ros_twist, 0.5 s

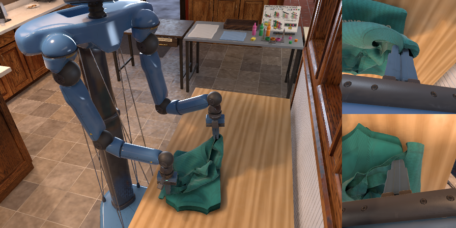R 430 0 874, 0 0 -100, -78 -63 0, 0. L 448 338 1047, 12 -2 -99, 77 63 9, 5. Base. Camera 1172 -585 2034, -62 53 -58, 67 74 -4

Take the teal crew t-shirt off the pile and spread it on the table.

right_twist: {linear: {x: -0.001, y: 0.000, z: 0.000}, angular: {x: 0.00, y: 0.00, z: 0.00}}
right_gripper: {position: 0.000}
left_twist: {linear: {x: -0.012, y: 0.041, z: 0.000}, angular: {x: 0.00, y: 0.00, z: 0.00}}
left_gripper: {position: 0.007}
cmd_vel: {linear: {x: 0.000, y: 0.000}, angular: {z: 0.000}}
